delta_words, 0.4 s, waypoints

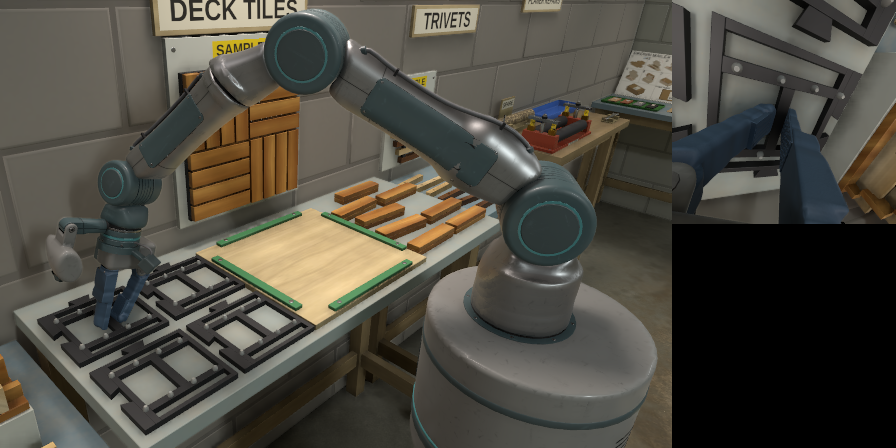R -374 571 761, -21 95 -23, -63 -31 -71, 13. Base. Camera 582, 2 43 90, 100 -5 0

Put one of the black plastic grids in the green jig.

R right 12 up 42 away 12 ccw 3 close 4 B500500500
